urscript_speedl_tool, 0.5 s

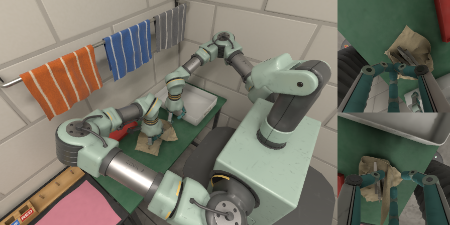R 7 702 641, -3 100 3, 61 4 -79, 39, tips 0 -30 145, 23 13 144, -23 13 144. L -94 685 496, -5 99 9, -78 -10 62, 0, tips 0 9 143, 5 -3 142, -5 -4 142. Base. Camera 1625, -2 72 70, 100 3 0

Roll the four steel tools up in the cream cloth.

speedl(in_tool([-0.018, 0.024, 0.025, -0.05, 0.02, 0.51]), a=5) # right
rq_move(163) # right
set_thumb([0.000, -0.008, 0.003]) # right
set_index([0.011, 0.007, 0.004]) # right
set_middle([-0.011, 0.007, 0.004]) # right
speedl(in_tool([0.012, -0.008, 0.015, 0.06, -0.08, -0.01]), a=5) # left
rq_move(207) # left
set_thumb([0.000, 0.000, 0.000]) # left
set_index([0.000, 0.000, 0.000]) # left
set_middle([0.000, 0.000, 0.000]) # left
set_base([0.000, 0.000, 0.000])
